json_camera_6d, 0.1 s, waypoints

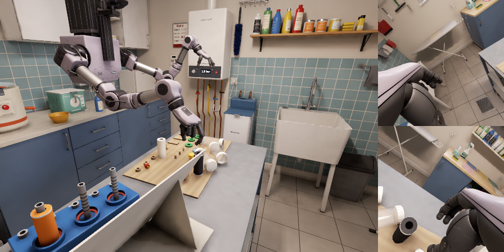R 8 54 779, -2 94 34, 86 18 -47, 47, tips 15 16 125, 23 78 126, 5 78 125, -11 40 66, -27 38 59. L 115 -416 1414, -1 94 33, -95 -11 29, 96, tips 15 12 123, 26 -105 124, 5 -106 125, -16 -106 122, -40 -102 103. Base. Camera 496, 1 -94 -33
{"right": {"position": [0.008, 0.054, 0.779], "rotation": [0.504, -0.282, 0.816, 0.863, 0.182, -0.471], "gripper": 0.047, "thumb": [0.015, 0.016, 0.125], "index": [0.023, 0.078, 0.126], "middle": [0.005, 0.078, 0.125], "ring": [-0.011, 0.040, 0.066], "little": [-0.027, 0.038, 0.059]}, "left": {"position": [0.115, -0.416, 1.414], "rotation": [-0.307, 0.312, -0.899, -0.952, -0.112, 0.286], "gripper": 0.096, "thumb": [0.015, 0.012, 0.123], "index": [0.026, -0.105, 0.124], "middle": [0.005, -0.106, 0.125], "ring": [-0.016, -0.106, 0.122], "little": [-0.040, -0.102, 0.103]}, "base": [0.000, 0.000, 0.000]}

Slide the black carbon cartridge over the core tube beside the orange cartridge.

{"right": {"position": [0.043, 0.084, 0.826], "rotation": [0.458, -0.298, 0.837, 0.889, 0.162, -0.429], "gripper": 0.048, "thumb": [0.015, 0.016, 0.125], "index": [0.023, 0.078, 0.126], "middle": [0.005, 0.078, 0.125], "ring": [-0.012, 0.040, 0.066], "little": [-0.027, 0.038, 0.059]}, "left": {"position": [0.115, -0.416, 1.414], "rotation": [-0.307, 0.311, -0.900, -0.952, -0.112, 0.286], "gripper": 0.096, "thumb": [0.015, 0.012, 0.123], "index": [0.026, -0.105, 0.124], "middle": [0.005, -0.106, 0.125], "ring": [-0.016, -0.106, 0.122], "little": [-0.040, -0.102, 0.103]}, "base": [0.000, 0.000, 0.000]}
